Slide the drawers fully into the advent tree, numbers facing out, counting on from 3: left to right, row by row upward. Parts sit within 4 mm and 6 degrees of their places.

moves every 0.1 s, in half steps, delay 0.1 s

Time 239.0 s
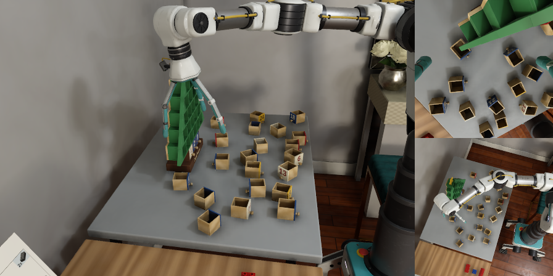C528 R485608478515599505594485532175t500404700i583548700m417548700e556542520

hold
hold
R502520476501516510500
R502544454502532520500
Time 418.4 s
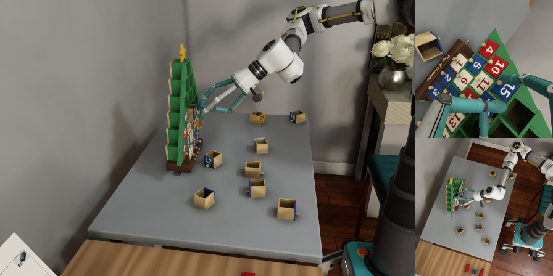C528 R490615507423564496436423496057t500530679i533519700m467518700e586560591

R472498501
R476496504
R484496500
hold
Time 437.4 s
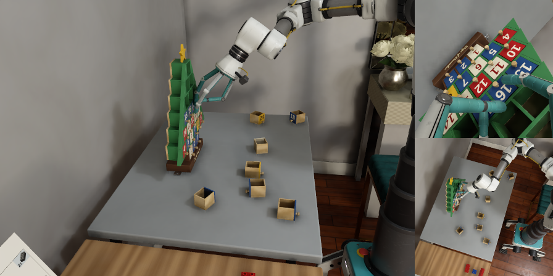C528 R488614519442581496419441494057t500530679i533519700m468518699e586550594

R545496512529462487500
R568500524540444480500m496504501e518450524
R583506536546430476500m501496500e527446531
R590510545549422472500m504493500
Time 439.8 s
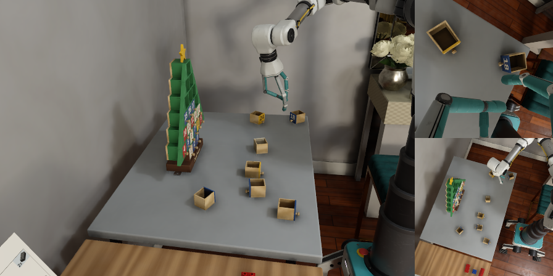C528 R565636573528595516594476477058t500530679i533519700m467519699e614535614

R561546554476422458500
R546546541477436464500
R530536523482454474500
R517520510
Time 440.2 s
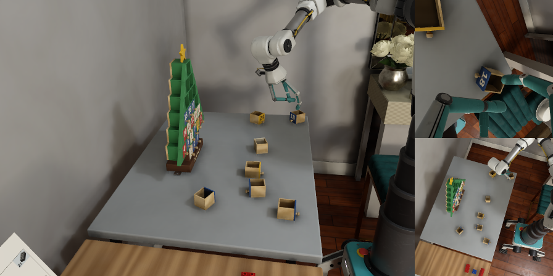C528 R577643583542589519586454524058t500530679i533519700m467519699e614537614

R508506503497488494500
hold
R502498498
hold
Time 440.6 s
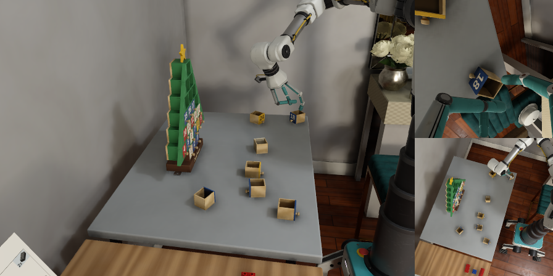C528 R579646584546587520579450535058t500530679i533519700m467519699e613539613

hold
hold
R502522496
R502544496
R502554496
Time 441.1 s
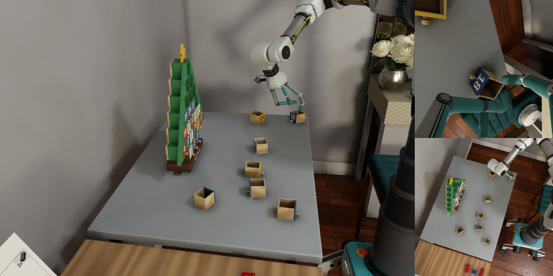C528 R579648584546586521579450535058t500530679i533519700m467519699e613539613

R500546498
R500528498
R502514498
hold
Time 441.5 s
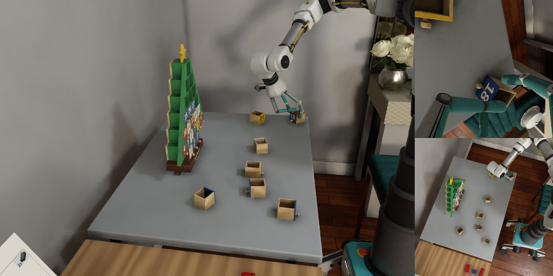C528 R579655584546586521579450535058t500530679i533519700m467519699e610543612

hold
hold
Ri492495500m508495500
Ri493496501m506496501
Ri493496500m506496501
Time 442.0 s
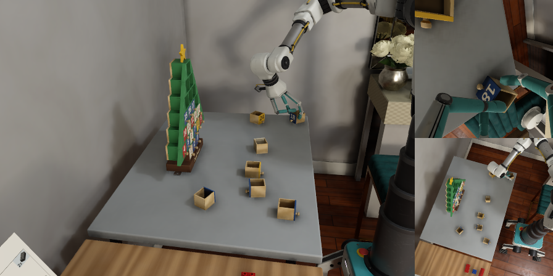C528 R579656584546586521579450535051t500530679i528516700m471517700e610543612

Ri493496500m507496500
Ri492495500m508496500
Ri492496499m509496499
Rm508497499
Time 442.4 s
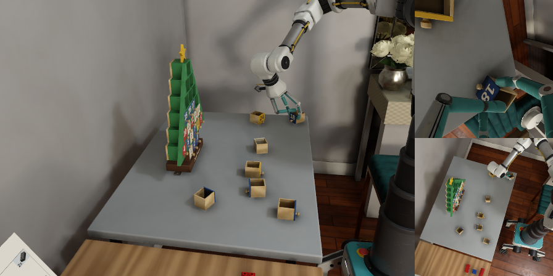C528 R579655584546586521579450535045t500530679i525513701m474514701e610543612

Ri492498499m508498499
Ri492499499
hold
hold
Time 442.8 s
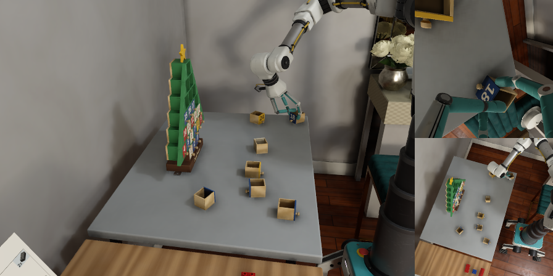C528 R579655584546586521579450535045t500530679i525513702m474514701e610543612

R502476496
R502456496500504502500
R499442494507516509500e523474512
R495440489514530517500
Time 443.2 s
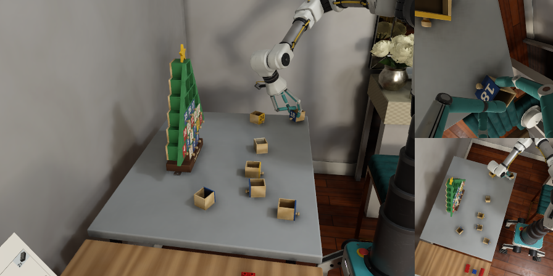C528 R579650584545587520581451533045t500530679i525513702m474513701e612541613

R480438478521550530500
R467434467526568541500
R456434458526580547500
R450438451526586549500
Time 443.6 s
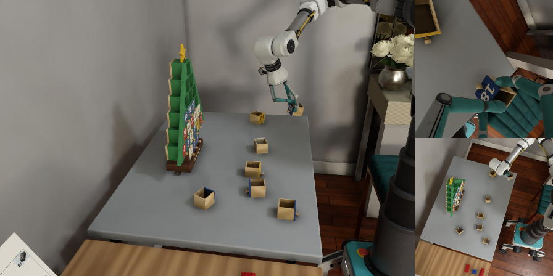C528 R574642580535592519593463504045t500530679i525513702m474513701e616538615

R445444449522590548500e508484503
R443448446518592546500e500480500
R441452446514592547500
R441454446510592547500
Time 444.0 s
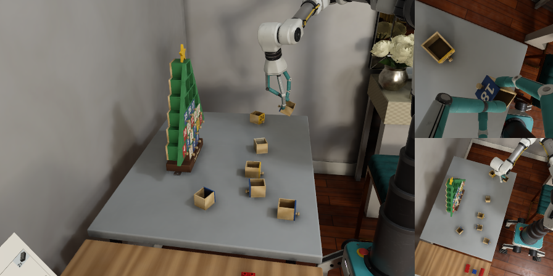C528 R564633572519597517588491453045t500530679i525513702m474513701e618535615

R439456446504592547500
R437458444500592546500
R437460446496594546500
R437462444492594545500e484496495
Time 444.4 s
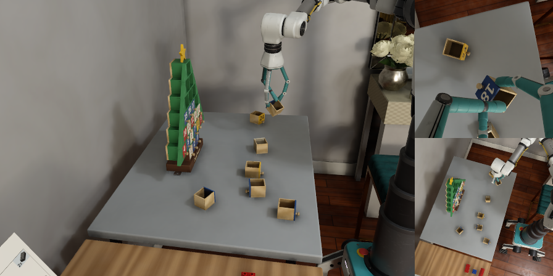C528 R552627563501599515552512415045t500530679i525513702m474513701e616533614

R437464446488594545500
R435464446482592544500
R435468448478592542500
R433468447474592542500
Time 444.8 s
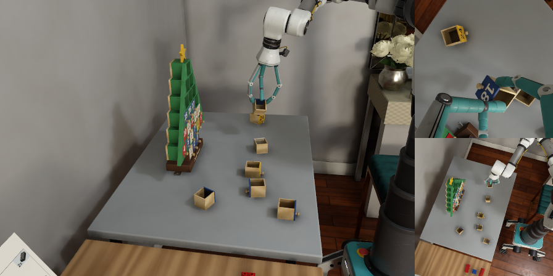C528 R540621555483598512498512401045t500530679i525513702m474513701e612533613

R433470447470590541500
R431470447466590543500e477516488
R430474449462588541500
R428474451458586540500
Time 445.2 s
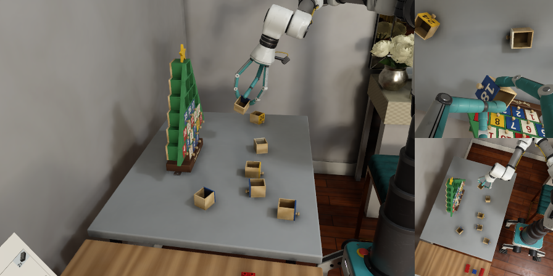C528 R527616546466594510448490415045t500530679i525513702m474513701e608536611

R428478453454584540500
R426480455450584539500
R423484461446582539500
R421488466444576539500e481546484
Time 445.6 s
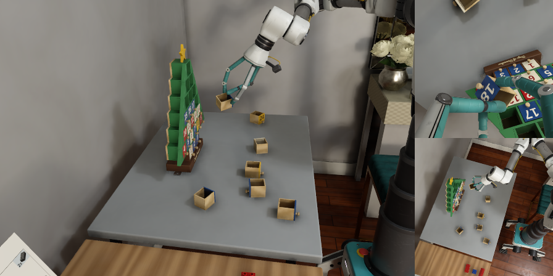C528 R514612539450586507421458455045t500530679i525513702m474513701e603540608

R430496479449566533500
R447502489457552526500
R468502495472532517500
hold
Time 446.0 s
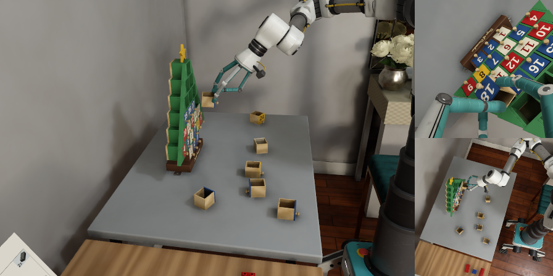C528 R501612535438578505422438499045t500530679i525513702m474513701e600548605

hold
hold
hold
R495506506500500502500
R491514513
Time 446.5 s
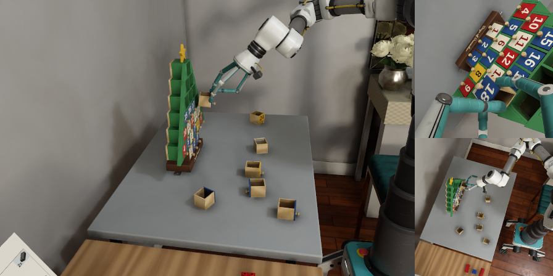C528 R500612535436577505424436504045t500530679i525513702m474513701e600550605

R491518515500500502500
R493514511
R497508506
R498504504
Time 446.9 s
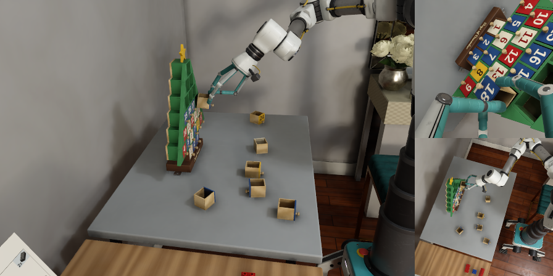C528 R498614538435576505424435505045t500530679i525513702m474513701e601551606

R494498501498504498500
R486492499497508492500
R477484492496516484500
R467480489496520478500
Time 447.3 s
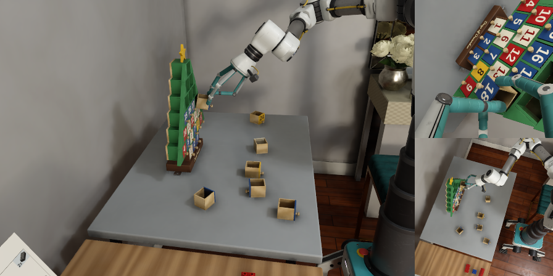C528 R497615538437578505423437507044t500530679i525512702m475513701e599550604

R463482488496520480500
R461484492498514484500
R472490495499508490500
Re485488489
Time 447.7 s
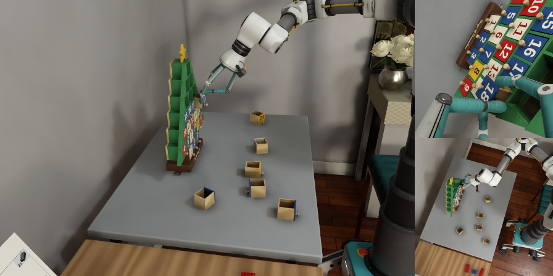C528 R492613538446584509418445516044t500530679i525512702m475513701e592548599

R496496498500502498500
hold
hold
hold
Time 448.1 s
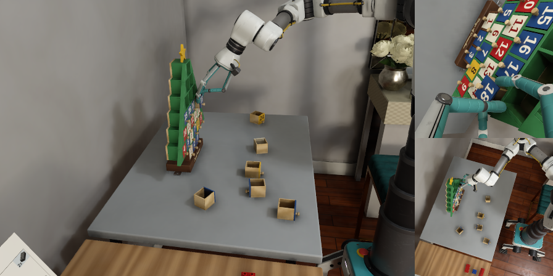C528 R490613538448585510417447518044t500530679i525512702m475513701e589546597

Ri508505500m492505500
hold
Ri509505500m491505500
Ri505503499m495503499
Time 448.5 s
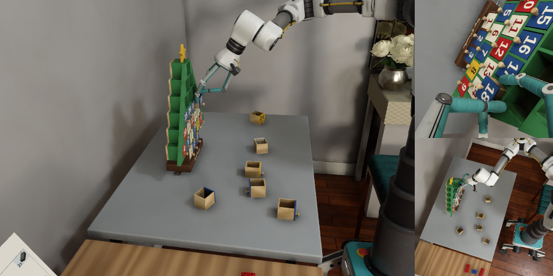C528 R490613538448585510417447518055t500530679i532517702m468517701e589546597

Ri501502499m499501499
Ri499500499m502500499
Rm502500499
Ri499500499
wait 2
R524500496502490502500
R545504490503480506500
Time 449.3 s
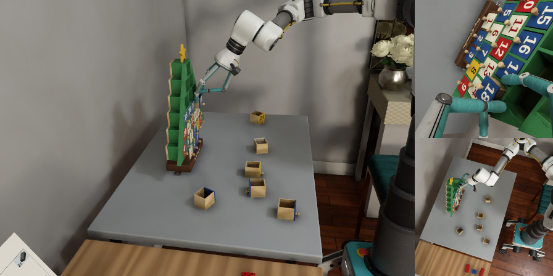C528 R490613538448585510417447518057t500530679i533519700m467519700e589546597

R552504481503468508500
R541500470503462510500
R517502465501466508500
R499504466499472506500
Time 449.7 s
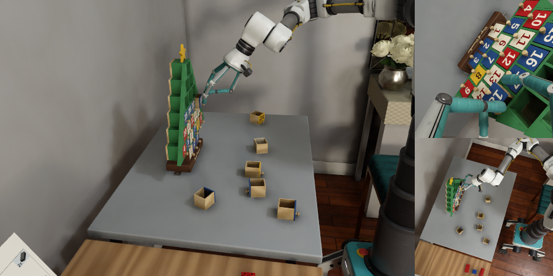C528 R496613535444583503417444505057t500530679i533519700m467519700e595547602

R484502474500484504500
R475500488
R472498495e492494495
R472498501
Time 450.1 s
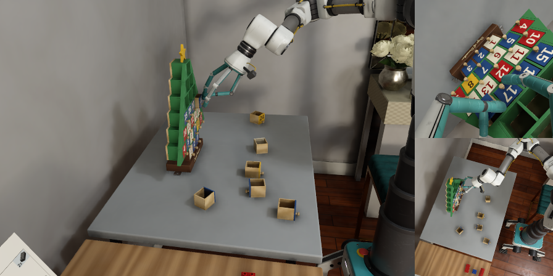C528 R494614530442581496419441495057t500530679i533519700m467519700e595548602

R478498504
R484498502
hold
R496496498
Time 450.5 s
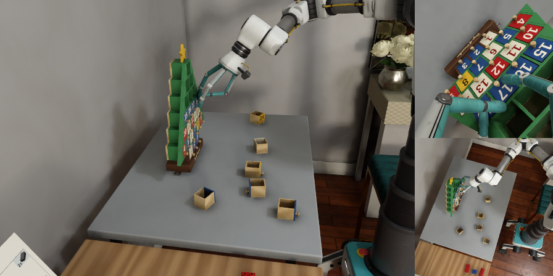C528 R490614531442581496419442495057t500530679i533519700m467518700e594548601

Rm499503500
Rm498505500
Rm498507500
Rm497509501
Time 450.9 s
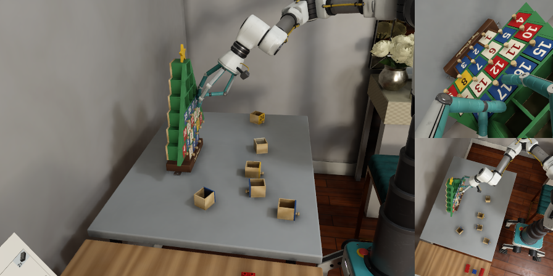C528 R490614531442581496419441495056t500530679i533519700m468517699e594548601

R511498491m497511501
R530498477500502500500m496511501
R555502449500504498500m497511501
R580510415500508496500m499502501
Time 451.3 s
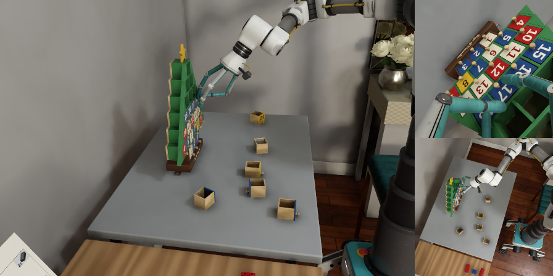C528 R493614528442581497419442496062t500530679i533519700m465528700e593548600

R595518388500510496500m502493500e463518466
R598524375498512496500m502491499
R595526368498512496500m502494499
R591528366499512494500
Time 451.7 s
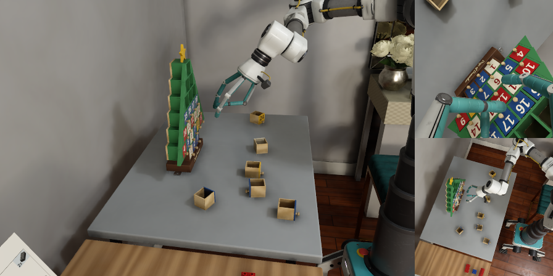C528 R507617512443582500418443500059t500530679i533519700m466521700e588551595

R587530364501512494500m501499500e429542403
R585532363500514496500e428544387
R585534363500514496500e433546379
R585536361498512496500e442552370
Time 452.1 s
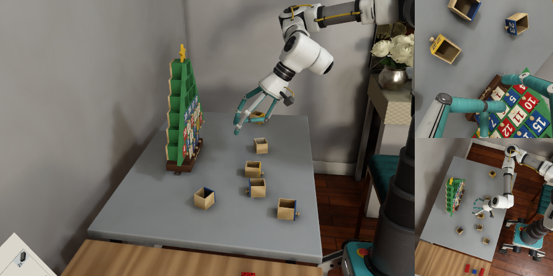C528 R521623490446584504416446507058t500530679i533519700m467520700e576558579

R583538363498512496500e453556363
R581540363500512496500e461556356
R579542363500514496500e468546348
R579544361500512496500e471518343
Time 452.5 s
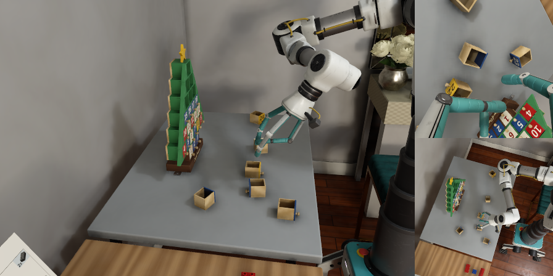C528 R535630468448585507416448513058t500530679i533519700m467519700e567567556

R577550363500512496500e473492341
R575554366500512498500e487498342
R565558384500512498500e503518364
R553558409498510498500e516534397
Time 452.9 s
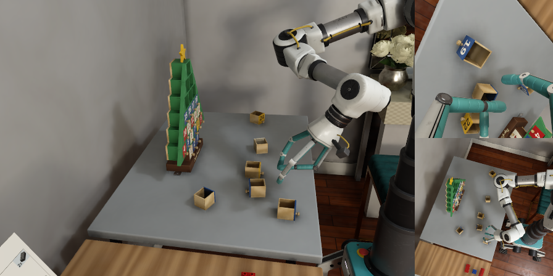C528 R547638446450586512416449519058t500530679i533519700m467519700e562569529

R534546441
R519528470498504498500
hold
hold
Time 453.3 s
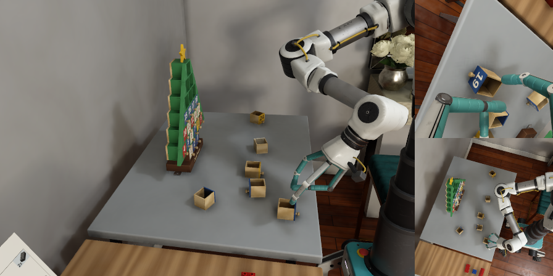C528 R553646436452587513416450523058t500530679i533519700m467519700e565574515

hold
R502498498
R502502498
R502524498500498500500
R502546500
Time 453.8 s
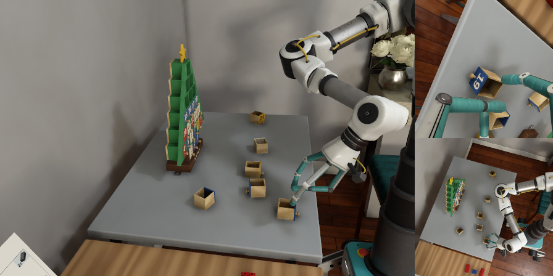C528 R553646436452587513416450523058t500530679i533519700m467519700e565574515

R502554500
R500546500
R500528498
R502514498
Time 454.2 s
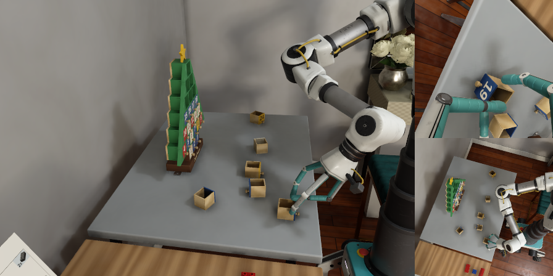C528 R553654436452587513416450522058t500530679i533519700m467519700e566578515

hold
hold
hold
Ri492496500m508495500
Ri493496501m506496501
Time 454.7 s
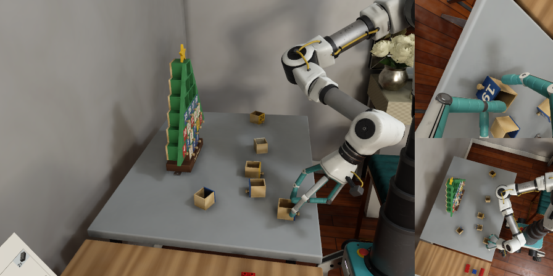C528 R553656436452587513416450522057t500530679i532519700m468519700e567579515

Ri493496501m506496501
Ri493496500m507496500
Ri492495500m508495500
Ri491496499m509496499
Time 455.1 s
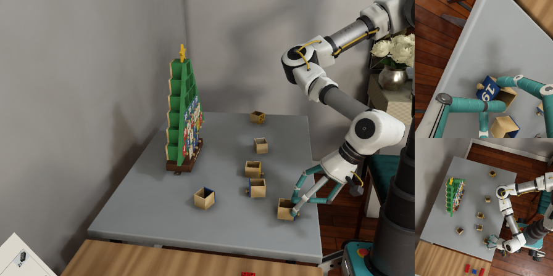C528 R553656436452587513416450522045t500530679i525513701m474514701e567579515

hold
Rm508498499
hold
hold
R502480498e494484499
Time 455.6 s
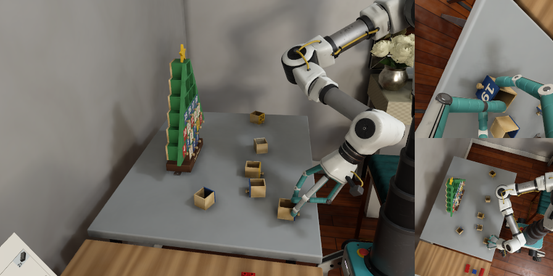C528 R553655436452587513416450522045t500530679i525513701m474513702e567579515

R500458500
R495436508502498502500
R486424519502496504500
R468410545501494506500e471434552
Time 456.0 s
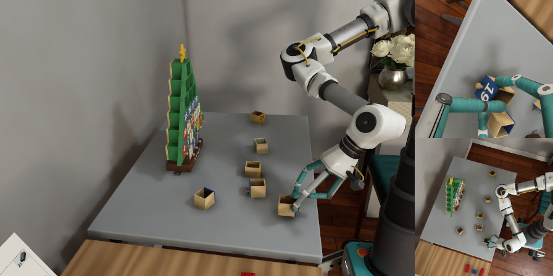C528 R553649437452587513416450521044t500530679i525512701m474513702e565574516

R451402570501494506500e463400577
R435398590501492506500e466388601
R430402602501492506500e479400617
R424408607501492506500e494416628
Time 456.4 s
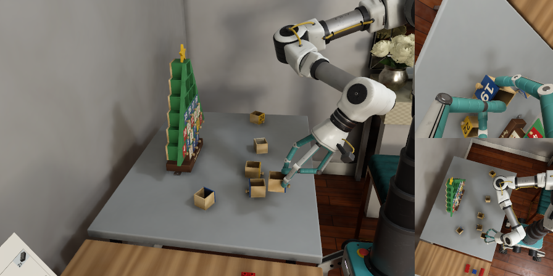C528 R545635446448585511417447518044t500530679i525512701m474513702e560562526

R421412609501492506500e506424629
R417416611503494508500e516430628
R417420611503494508500e526436627
R415424611503494508500e536440628
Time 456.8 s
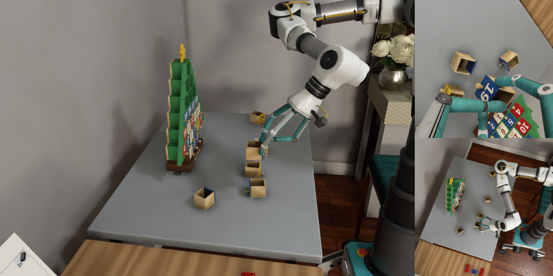C528 R532621464445583509418444514044t500530679i525512701m474513702e560549547

R413428612503492508500e546458627
R409432614503492508500e553470620
R405438614503492508500e558476614
R401444613503494508500e557474600
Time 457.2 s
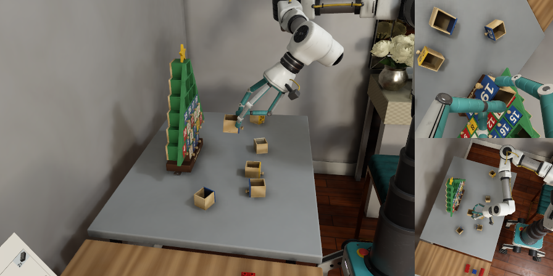C528 R517609483441580508420441510044t500530679i525512701m474513702e567541568

R400452607503494508500e554478585
R411468590501494508500e546486567
R425484567501494506500
R454494538
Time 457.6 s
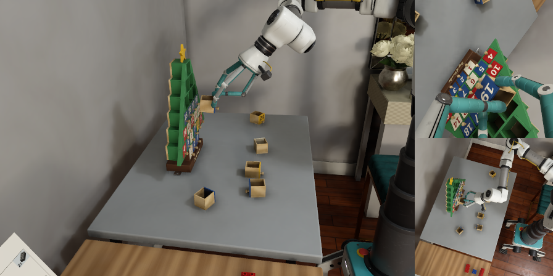C528 R500601501437578506423437507044t500530679i525512701m474513702e576537582

R476498516
hold
hold
hold
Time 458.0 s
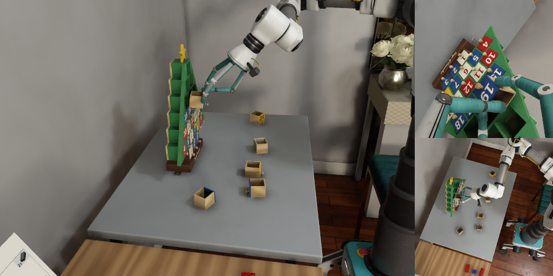C528 R494600506436577505423436505044t500530679i525512701m474513702e578537585

R496506504500502502500
R491514507
R489516509
R491512507498500502500
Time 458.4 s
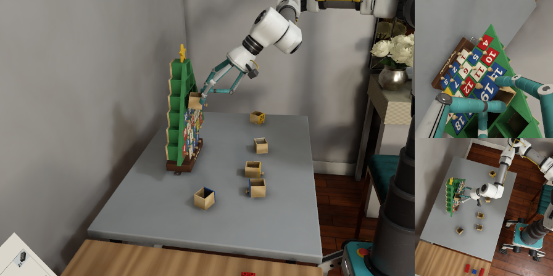C528 R493602507436576506424436506044t500530679i525512701m474513702e578538585

R495508506
R497504506
R494498501500504496500
R486492497499510492500
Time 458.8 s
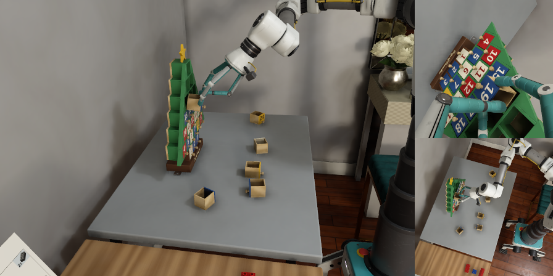C528 R491603509436576505424436506044t500530679i525511701m475513702e578539586

R477486492498516484500
R469482489496520478500
R463482490496520480500
R460484494498516484500e474480459
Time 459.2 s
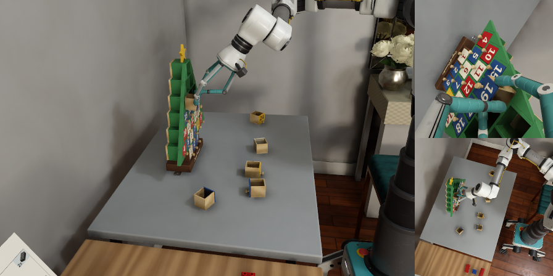C528 R488602508443582509419443514044t500530679i525511701m475512702e575537582

R472490495e484488474
R486492497498504496500e493494489
Re500498500
hold
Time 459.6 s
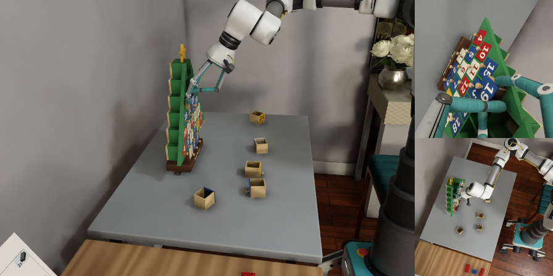C528 R484601508449585511417448519044t500530679i525511701m475512702e572534576

hold
hold
Ri508505500m492505500
hold
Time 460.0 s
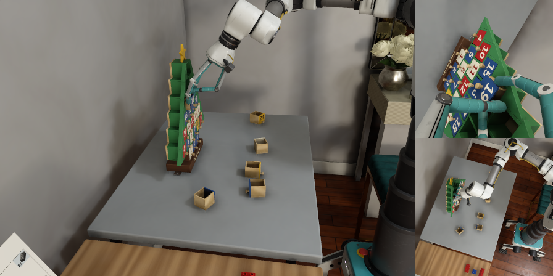C528 R484601508449585511417448519044t500530679i525511701m474513702e572534576

Ri509505500m491505500
Ri505504499m495503499
Ri501502499m499502499
Ri499501499m502501499
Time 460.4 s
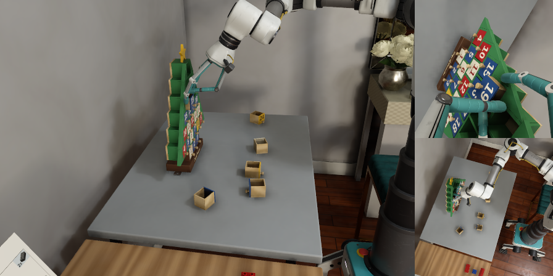C528 R484601508449585511417448519059t500530679i535518701m465519701e572534576

Rm502500499
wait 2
R526500496502488502500
R547504490503474506500
R554504481503464508500
R543502472503460510500
